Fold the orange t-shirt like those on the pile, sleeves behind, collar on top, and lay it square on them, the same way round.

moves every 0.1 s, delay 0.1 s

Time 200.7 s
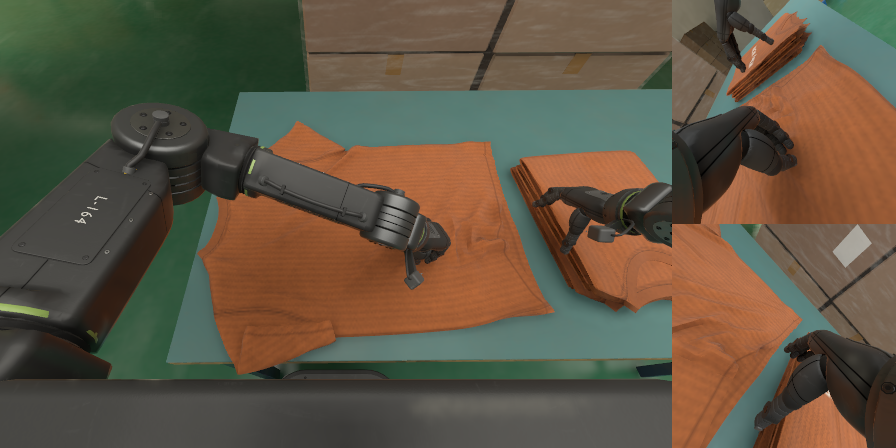C559 R600613322500600500491500600081t512489603i518589604m503589605r490590602l476588586e629540235 L542626311500600500408500462007t512471605i518451605m504451606r490451602l477450592e449561314 E500558

L479483521500487500500
L473486526500486500500e478489500
L468488530500486500500e473489499
L463489534500486500500e472487498
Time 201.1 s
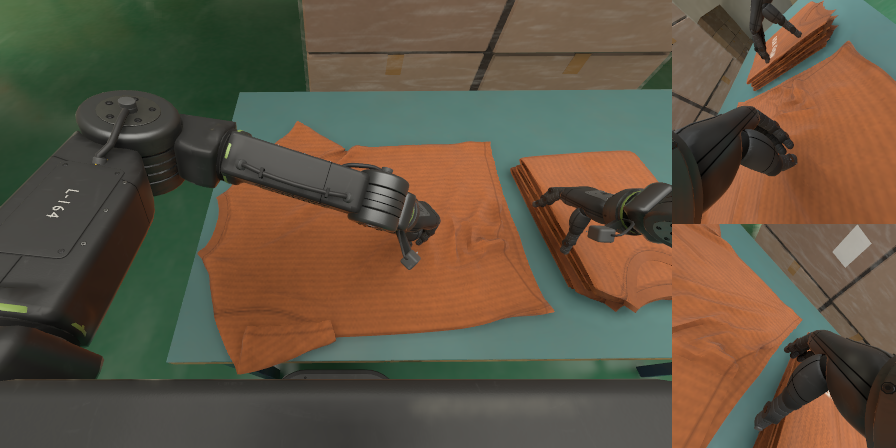C559 R600613322500600500491500600081t512489603i518589604m503589605r490590602l476588586e629540235 L536619318500600500414500449006t513470604i518451605m504452605r490451602l477450592e442558315 E500558

L460491537500486501500e468491496
L457492541500486501500e466493494
L455493543500486500500e469492493
R499499499 L453494544500486500500
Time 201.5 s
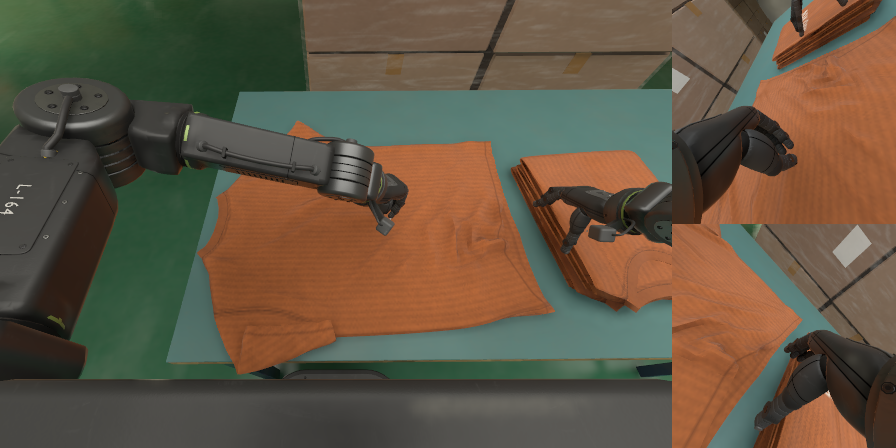C559 R600613322500600500491500600081t512489603i518589604m503589605r490590602l476588586e629540234 L523615331500600499424500435006t513470604i518451605m504452605r490451602l477450592e431554314 E500558

L453495545501486500500
L453495545501486501500
L455496544501486500500
L456497543500486500500
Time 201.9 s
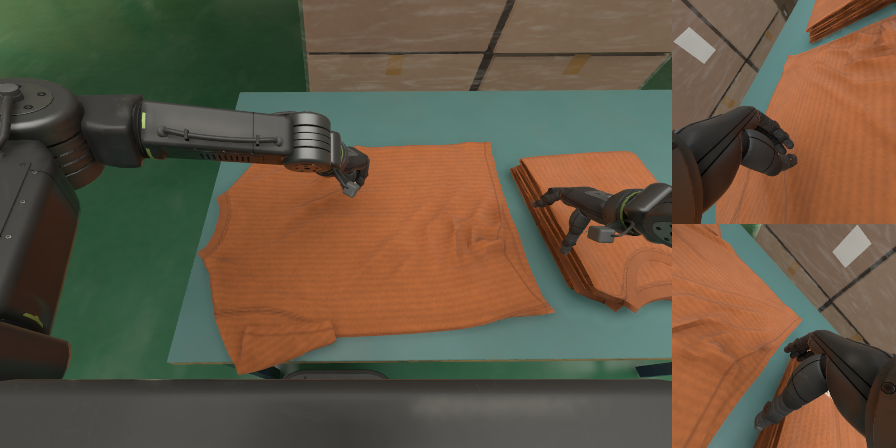C559 R600613322500600500491500600081t512489603i518589604m503589605r490590602l476588586e630540235 L507614347500600500436500423006t513470604i518451605m504452605r490451602l477450592e421552310 E500558

L458498542500486500500
L460499542500486501500e493498497
L461502543501486501500e496498498
L460504545501486500500
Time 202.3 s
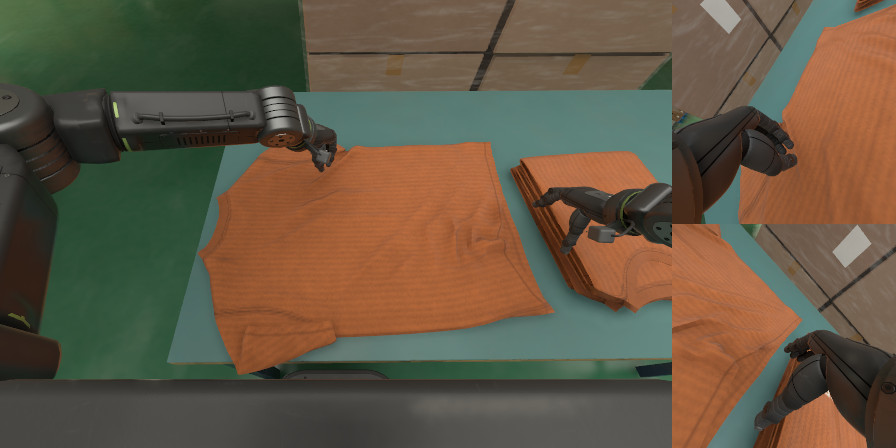C559 R600613322500600500491500600081t512489603i518589604m503589605r490590602l476588586e630540235 L493614362500600499450499414006t513470604i518451605m504452605r490451602l477450592e415551308 E500558

L459507546501486500500
L459511547501486500500
L462514544501486501500
L466516540501486500500
